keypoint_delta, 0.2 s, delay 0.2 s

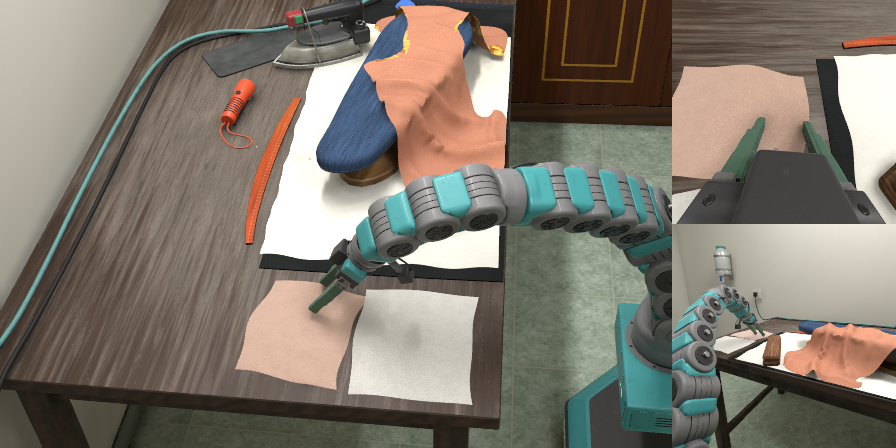R -117 1246 1195, -57 80 17, 29 0 96, 55. Camera 2047, -5 67 74, 100 7 0

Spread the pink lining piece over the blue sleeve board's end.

R500502499
